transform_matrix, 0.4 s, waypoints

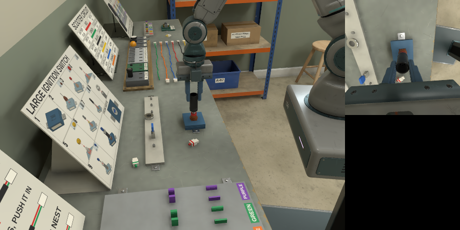R 476 -60 106, 1 1 -100, -97 -25 -1, 27. Base. Camera 404 759 567, 15 -83 -54, -99 -15 -4
matrix: 0.245 -0.969 0.007 0.476 -0.969 -0.245 0.011 -0.060 -0.009 -0.010 -1.000 0.106; gripper: 0.027
base: 0.000 0.000 0.000

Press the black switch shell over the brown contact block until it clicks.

matrix: 0.245 -0.969 0.009 0.475 -0.969 -0.245 0.011 -0.059 -0.009 -0.011 -1.000 0.096; gripper: 0.001
